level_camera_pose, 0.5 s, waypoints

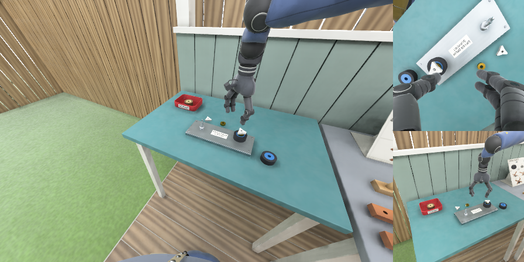R 180 331 500, 0 100 1, -34 -1 94, 77, tips 0 -51 177, 15 49 178, -15 49 178. Camera 454, 0 65 76, 100 0 0
R545583375500600501466499594077t500500500i500500500m500500500

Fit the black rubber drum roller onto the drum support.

R572584341500600500494500600077
